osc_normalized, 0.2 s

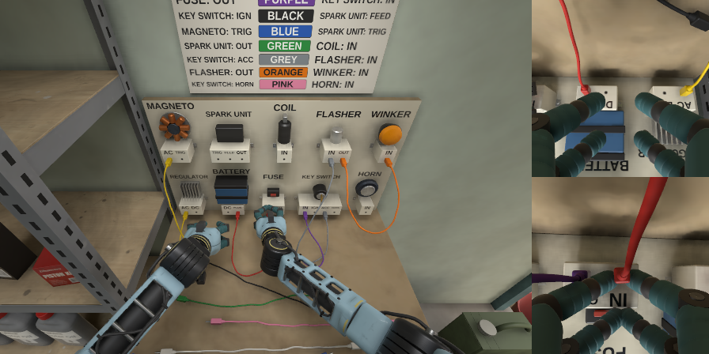R 662 -6 893, 92 7 -38, -9 100 -3, 4, tips 18 -9 129, 19 11 131, -19 5 130, -19 -3 130. L 559 149 938, 78 0 -62, 0 100 0, 23, tips 19 19 131, 19 -20 131, -19 -20 131, -19 20 131. Base. Head 0 41. Camera 137 1 1500, 75 0 -66, 0 -100 0

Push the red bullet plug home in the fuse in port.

[0.013, -0.009, 0.008, 0.020, -0.095, -0.070, 1.00, 0.000, 0.000, 0.000, 0.000, 0.000, 0.000, 0.000, 0.000, 0.000, 0.000, 0.000, 0.000, 0.000, 0.000, 0.000, 0.000, 0.000, 0.000, 0.59, 0.000, 0.000, 0.000, 0.000, 0.000, 0.000, 0.000, 0.000, 0.000, 0.000, 0.000, 0.000, 0.000, 0.000, 0.000, 0.000, 0.000]
